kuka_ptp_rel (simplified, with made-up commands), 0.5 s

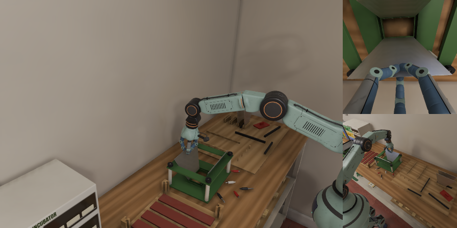R joints -12 59 46 -2 65 -48, 689 145 964, 10 1 -100, 48 87 5, 2, tips 0 -7 146, 7 1 146, -10 6 148. Torso joints 311. Base. Camera 60 1140 1739, 53 -72 -44, -80 -60 2

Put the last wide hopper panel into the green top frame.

PTP_REL {A1 -0.22, A2 0.34, A3 -1.00, A4 -0.05, A5 0.69, A6 0.21}
GRIP(0.0)
